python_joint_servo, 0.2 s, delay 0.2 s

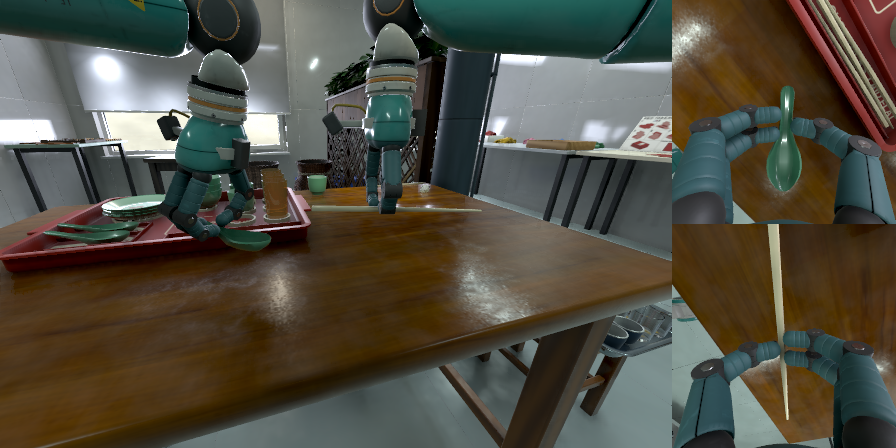R joints 99 42 -60 89 81 -98 67, 536 -67 844, 0 0 -100, 100 -1 0, 2, tips 0 -12 130, 12 7 130, -12 7 130. L joints 101 55 -74 105 -104 98 49, 513 167 825, 11 25 -96, 92 -39 0, 9, tips 0 15 129, 12 -11 130, -12 -11 130. Torso joints 390. Base. Head 0 21. Camera 190 0 955, 94 0 -35, 0 -100 0
right.servo_j([1.720, 0.733, -1.041, 1.558, 1.408, -1.716, 1.165])
right.gripper.move(0.002)
right.move_thumb(0.000, -0.012, 0.130)
right.move_index(0.012, 0.007, 0.130)
right.move_middle(-0.012, 0.007, 0.130)
left.servo_j([1.770, 0.956, -1.284, 1.833, -1.810, 1.703, 0.862])
left.gripper.move(0.009)
left.move_thumb(0.000, 0.015, 0.129)
left.move_index(0.012, -0.011, 0.130)
left.move_middle(-0.012, -0.011, 0.130)
torso.move(0.390)
base.move(0.000, 0.000, 0.000)
head.move(-0.002, 0.359)

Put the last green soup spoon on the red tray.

right.servo_j([1.720, 0.733, -1.040, 1.557, 1.407, -1.715, 1.161])
right.gripper.move(0.000)
right.move_thumb(0.000, -0.010, 0.129)
right.move_index(0.012, 0.005, 0.129)
right.move_middle(-0.012, 0.005, 0.129)
left.servo_j([1.745, 0.998, -1.248, 1.744, -1.746, 1.752, 1.109])
left.gripper.move(0.000)
left.move_thumb(0.000, 0.013, 0.128)
left.move_index(0.012, -0.008, 0.129)
left.move_middle(-0.012, -0.010, 0.129)
head.move(-0.003, 0.359)
